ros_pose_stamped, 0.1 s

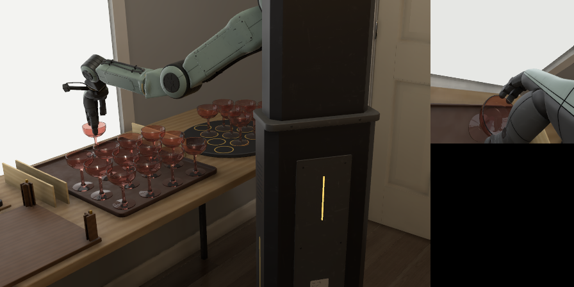R 676 503 893, 0 0 -100, 100 5 0, 83, tips 20 5 149, 31 108 150, 8 107 150, -13 49 80. Camera -1223 453 1509, 92 -19 -35, -21 -98 -3
pose: {position: {x: 0.6764, y: 0.5027, z: 0.8933}, orientation: {x: 0.688, y: 0.726, z: 0.000, w: 0.000}}
gripper: {position: 0.0831}
thumb: {thumb_x: 0.0195, thumb_y: 0.0052, thumb_z: 0.1489}
index: {index_x: 0.0308, index_y: 0.1081, index_z: 0.1501}
middle: {middle_x: 0.0078, middle_y: 0.1067, middle_z: 0.1497}
ring: {ring_x: -0.0134, ring_y: 0.0485, ring_z: 0.0795}

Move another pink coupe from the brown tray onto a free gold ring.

pose: {position: {x: 0.6765, y: 0.5028, z: 0.8917}, orientation: {x: 0.688, y: 0.726, z: 0.001, w: 0.000}}
gripper: {position: 0.0749}
thumb: {thumb_x: 0.0195, thumb_y: 0.0066, thumb_z: 0.1489}
index: {index_x: 0.0308, index_y: 0.1026, index_z: 0.1501}
middle: {middle_x: 0.0078, middle_y: 0.1006, middle_z: 0.1498}
ring: {ring_x: -0.0134, ring_y: 0.0483, ring_z: 0.0794}
